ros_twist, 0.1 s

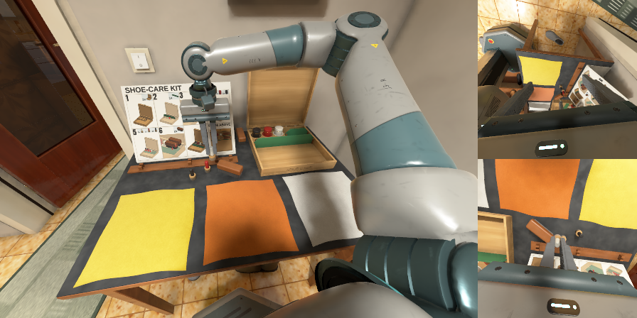R 552 -137 127, 0 0 -100, 30 95 0, 12. L 566 337 282, 1 -50 -87, 100 1 0, 128. Head -26 41. Camera 130 -35 460, 67 -33 -66, -43 -90 0

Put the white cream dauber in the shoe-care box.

right_twist: {linear: {x: 0.026, y: -0.197, z: -0.003}, angular: {x: 0.00, y: 0.00, z: 0.00}}
right_gripper: {position: 0.007}
left_twist: {linear: {x: 0.000, y: 0.000, z: 0.000}, angular: {x: 0.00, y: 0.00, z: 0.00}}
left_gripper: {position: 0.128}
head: {pan: 0.00, tilt: 0.00}
